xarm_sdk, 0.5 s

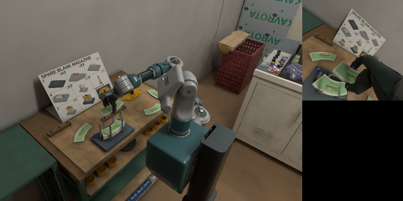R 485 -53 185, 1 -1 -100, 98 -18 1, 46, tips 15 15 125, 24 75 125, 6 78 125, -10 42 56, -22 42 51. Base. Camera -206 537 936, 47 -64 -61, -78 -62 5
arm.set_servo_cartesian([485.4, -53.1, 184.5, 179.2, 0.3, 79.7])
arm.set_gripper_position(411)
arm.move_thumb(14.8, 15.1, 124.6)
arm.move_index(24.0, 75.3, 125.4)
arm.move_middle(6.2, 77.7, 125.3)
arm.move_ring(-9.9, 42.3, 56.1)
arm.move_little(-21.7, 41.5, 50.9)
base.move(0.0, 0.0, 0.0)

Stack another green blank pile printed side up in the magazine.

arm.set_servo_cartesian([451.9, -23.0, 168.4, 179.7, 0.1, 80.6])
arm.set_gripper_position(278)
arm.move_thumb(16.0, 27.8, 122.5)
arm.move_index(22.7, 68.8, 124.7)
arm.move_middle(5.7, 72.2, 124.2)
arm.move_ring(-10.4, 41.8, 56.7)
arm.move_little(-21.0, 40.7, 51.5)
base.move(0.0, 0.1, 0.0)
